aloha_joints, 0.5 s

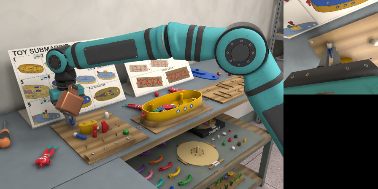R joints -13 30 72 0 78 -142, 923 194 28, 0 0 -100, -43 -90 0, 13. Base. Camera 255 755 460, 50 -78 -38, -84 -54 -1
[-0.222, 0.517, 1.264, -0.002, 1.354, -2.478, 0.11, 0.000, 0.000, 0.000]

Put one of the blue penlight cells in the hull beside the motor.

[-0.142, 0.372, 1.426, -0.003, 1.339, -2.247, 0.00, 0.000, 0.000, 0.000]
